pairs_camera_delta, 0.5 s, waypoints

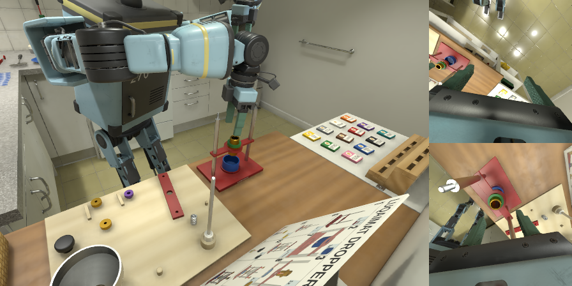R 54 -53 630, -14 83 53, 24 55 -80, 66. L 97 -377 818, -6 83 56, 48 -46 74, 110. Base. Camera 488, 6 -83 -56

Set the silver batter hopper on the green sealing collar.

R: position x=-78 y=+29 z=-70 rotation rx=+1.0 ry=-4.7 rz=-4.1 grip=+16 | L: position x=+0 y=+0 z=+0 | base forward=+0 left=+0 turn_left=+0.0
